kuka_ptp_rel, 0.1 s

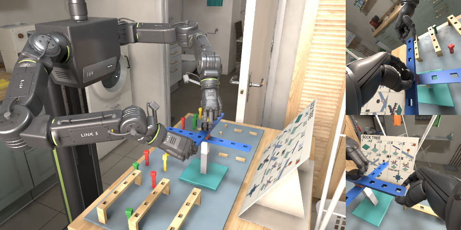R joints 44 53 -50 97 71 -42 46, 584 -182 1037, 1 64 -77, 100 -2 0, 14, tips 12 20 104, 13 56 105, 6 38 52, -9 36 47, -18 35 42. L joints 92 18 -104 75 99 -42 -8, 588 -37 1058, 0 2 -100, -46 89 2, 25, tips 15 -20 104, 20 -59 105, 5 -57 105, -8 -34 49, -18 -33 45. Torso joints 832. Base. Camera 860 -810 1476, -41 80 -43, 89 45 -2

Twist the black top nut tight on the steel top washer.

R: PTP_REL {A1 -0.08, A2 0.03, A3 0.00, A4 0.05, A5 -0.05, A6 0.08, A7 0.02}
R: GRIP(0.1)
L: PTP_REL {A1 -1.04, A2 -4.00, A3 2.28, A4 -8.66, A5 4.48, A6 -8.38, A7 -15.10}
L: GRIP(9.8)
L: SET_thumb({thumb_x -1.4, thumb_y -0.2, thumb_z 0.9})
L: SET_ring({ring_x 0.3, ring_y -0.9, ring_z -1.6})
L: SET_little({little_x -0.4, little_y -1.0, little_z -0.6})
